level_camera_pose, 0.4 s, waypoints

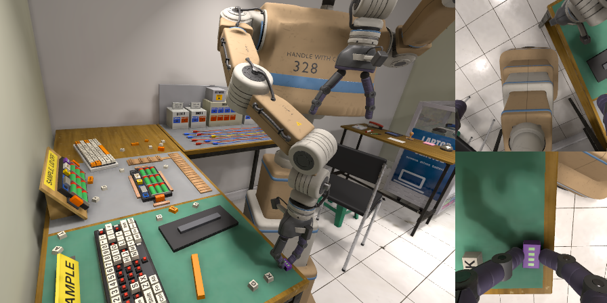R 198 463 444, 0 100 0, 88 0 48, 13, tips 0 -15 147, 0 15 147. L 294 103 578, 0 100 0, -99 0 -10, 126, tips 0 75 146, 0 -74 147. Base. Camera 482, 4 38 92, 99 -11 0
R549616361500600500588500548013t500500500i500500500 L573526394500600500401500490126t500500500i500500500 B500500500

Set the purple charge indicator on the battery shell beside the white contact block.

R549615361500600500588500548000t500510496i500486494 L574526394500600500401500490126
